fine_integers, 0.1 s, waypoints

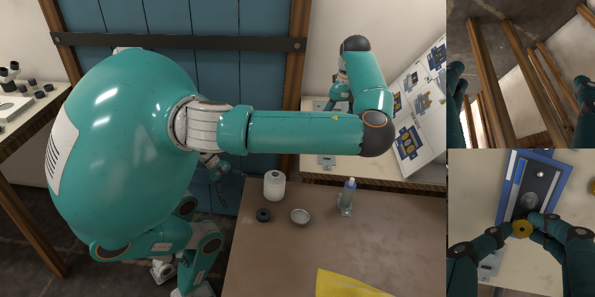R 545 -241 806, 1 1 -100, 91 -41 0, 17, tips 0 -18 145, 12 16 147, -12 17 147. L 310 -29 457, 32 -62 -72, 92 2 40, 126, tips 0 75 145, 12 -74 147, -12 -74 147. Base. Camera -152 -727 1353, 39 67 -63, 84 -53 -5
54508,-24064,80619,-26321,-17058,-163,1707,0,-1753,14546,1152,1635,14673,-1151,1693,14655,30971,-2900,45720,17912,15772,-2320,12610,0,7511,14546,1152,-7404,14656,-1151,-7405,14655,0,0,0

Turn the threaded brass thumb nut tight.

54513,-24059,80619,-30715,-6281,-192,223,0,-653,14146,1151,736,14377,-1152,796,14359,30976,-2919,45748,17901,15685,-2252,12610,0,7516,14544,1152,-7410,14652,-1152,-7410,14652,7,-4,-2
